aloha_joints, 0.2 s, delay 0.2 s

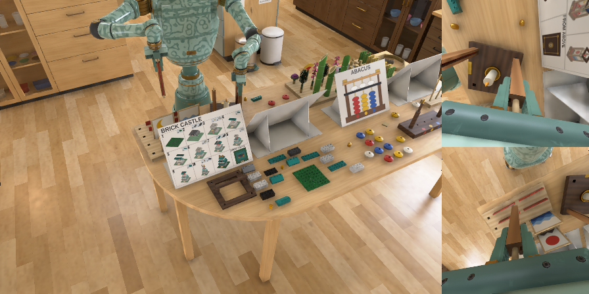R joints 86 50 -80 117 127 -117 106, 405 -211 345, 1 1 -100, 0 100 1, 20. L joints 59 22 -51 73 95 -124 -22, 543 185 217, 0 -1 -100, 98 -19 1, 19. Torso joints 428. Base. Camera 1942 -249 1209, -71 16 -69, 24 97 -2
[1.021, 0.383, -0.894, 1.271, 1.657, -2.160, -0.381, 0.18, 1.508, 0.876, -1.405, 2.044, 2.216, -2.045, 1.845, 0.18, 0.428, 0.000, 0.000, 0.000]

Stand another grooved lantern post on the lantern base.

[1.017, 0.378, -0.893, 1.259, 1.641, -2.145, -0.396, 0.00, 1.508, 0.875, -1.405, 2.042, 2.216, -2.045, 1.844, 0.00, 0.428, 0.000, 0.000, 0.000]
